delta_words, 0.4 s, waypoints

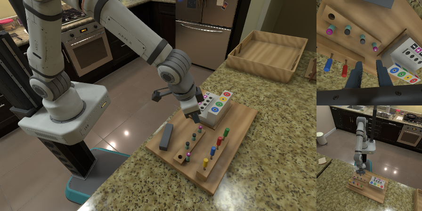R 101 431 394, 34 94 8, -7 -6 100, 26. Camera 601, -5 69 73, 100 7 0

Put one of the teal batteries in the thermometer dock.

R right 19 down 11 away 23 tipnear 4 ccw 8
